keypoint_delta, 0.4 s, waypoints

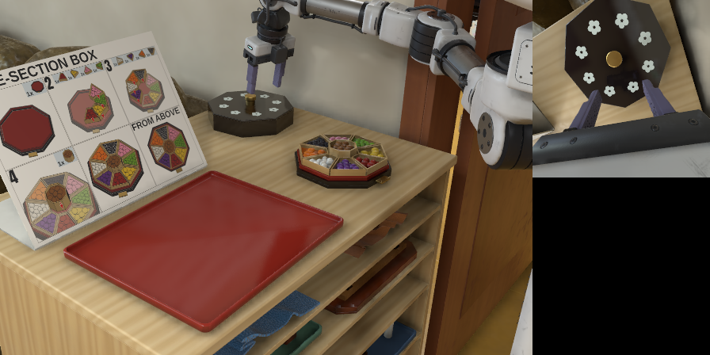R 3 522 1489, -11 98 17, 79 -1 61, 66. Base. Camera 630, 1 46 89, 100 -1 0

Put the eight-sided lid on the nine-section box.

R477515528493497514503499502 B499500500
